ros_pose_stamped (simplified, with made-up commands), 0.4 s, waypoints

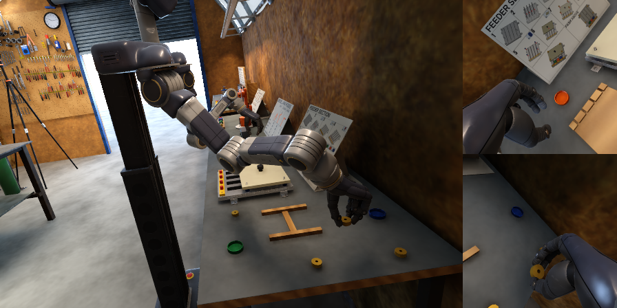R 513 -501 125, -1 0 -100, 97 26 -1, 18, tips 13 30 124, 24 62 125, 6 64 125, -10 43 56, -22 42 51. L 406 346 143, -1 0 -100, -94 34 1, 27, tips 15 -26 124, 24 -68 126, 6 -68 125, -10 -41 66, -21 -39 59. Base. Camera 258 -1035 519, 1 94 -33, 99 -5 -14
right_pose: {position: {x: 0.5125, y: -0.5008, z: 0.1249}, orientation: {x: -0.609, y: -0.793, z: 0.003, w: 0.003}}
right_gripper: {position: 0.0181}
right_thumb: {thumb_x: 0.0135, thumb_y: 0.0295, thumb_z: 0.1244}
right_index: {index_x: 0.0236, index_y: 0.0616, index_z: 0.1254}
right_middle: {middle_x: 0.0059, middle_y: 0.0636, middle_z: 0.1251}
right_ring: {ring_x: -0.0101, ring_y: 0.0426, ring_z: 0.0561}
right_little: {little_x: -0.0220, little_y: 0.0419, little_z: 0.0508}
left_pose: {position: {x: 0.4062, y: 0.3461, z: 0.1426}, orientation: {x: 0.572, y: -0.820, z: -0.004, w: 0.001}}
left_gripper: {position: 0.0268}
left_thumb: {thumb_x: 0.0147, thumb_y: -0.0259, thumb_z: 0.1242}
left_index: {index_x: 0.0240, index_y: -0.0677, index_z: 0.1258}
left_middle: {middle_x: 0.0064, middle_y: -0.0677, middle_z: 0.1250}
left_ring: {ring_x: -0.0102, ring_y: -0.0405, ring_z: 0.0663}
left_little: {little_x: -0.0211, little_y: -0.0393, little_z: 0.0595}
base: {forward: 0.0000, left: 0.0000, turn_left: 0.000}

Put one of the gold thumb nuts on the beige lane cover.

right_pose: {position: {x: 0.5075, y: -0.4980, z: 0.1290}, orientation: {x: -0.609, y: -0.793, z: 0.002, w: 0.000}}
right_gripper: {position: 0.0036}
right_thumb: {thumb_x: 0.0156, thumb_y: 0.0395, thumb_z: 0.1214}
right_index: {index_x: 0.0226, index_y: 0.0576, index_z: 0.1235}
right_middle: {middle_x: 0.0058, middle_y: 0.0593, middle_z: 0.1237}
right_ring: {ring_x: -0.0105, ring_y: 0.0421, ring_z: 0.0566}
right_little: {little_x: -0.0213, little_y: 0.0410, little_z: 0.0515}
left_pose: {position: {x: 0.4010, y: 0.3492, z: 0.1436}, orientation: {x: 0.572, y: -0.820, z: -0.001, w: 0.000}}
left_gripper: {position: 0.0267}
left_thumb: {thumb_x: 0.0146, thumb_y: -0.0262, thumb_z: 0.1242}
left_middle: {middle_x: 0.0064, middle_y: -0.0681, middle_z: 0.1249}
left_ring: {ring_x: -0.0103, ring_y: -0.0404, ring_z: 0.0655}
left_little: {little_x: -0.0212, little_y: -0.0394, little_z: 0.0590}
base: {forward: -0.0622, left: 0.0437, turn_left: 0.000}
